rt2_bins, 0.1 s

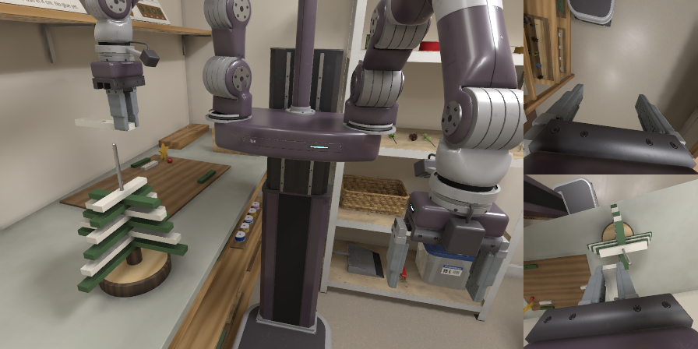R 307 -335 373, 1 0 -100, 100 -5 1, 23. L 499 246 239, 0 0 -100, 0 100 0, 94. Base. Camera 867 81 531, -90 -19 -39, -22 98 2

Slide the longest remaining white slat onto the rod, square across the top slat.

0 134 136 127 128 126 130 255 128 128 128 128 128 128 0 128 128 128
